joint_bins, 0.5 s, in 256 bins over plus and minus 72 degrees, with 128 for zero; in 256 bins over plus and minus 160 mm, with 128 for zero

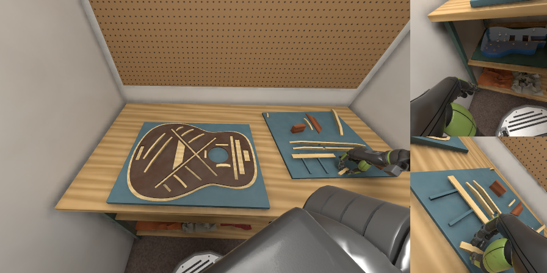R joints -40 41 77 75 79 -80 -57, 115 -708 890, 0 0 -100, 99 -12 0, 8, tips 15 34 125, 24 57 125, 6 59 125, -10 41 58, -21 41 53. L joints -60 8 14 135 38 -47 1, 145 220 773, -8 -38 -92, -98 -13 14, 96, tips 15 12 123, 21 -106 124, 4 -106 125, -13 -107 122, -28 -104 102. Torso joints 461. Base. Head -29 46. Camera 89 -40 1433, 61 -33 -72, -48 -88 0

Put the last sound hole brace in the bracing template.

123 131 136 134 130 121 135 0 128 128 128 128 128 128 128 128 128 128 128 128 128 128 128 128 128 128 128 128 128 128 255 128 128 128 128 128 128 128 128 128 128 128 128 128 128 128 128 128 128 128 128 128
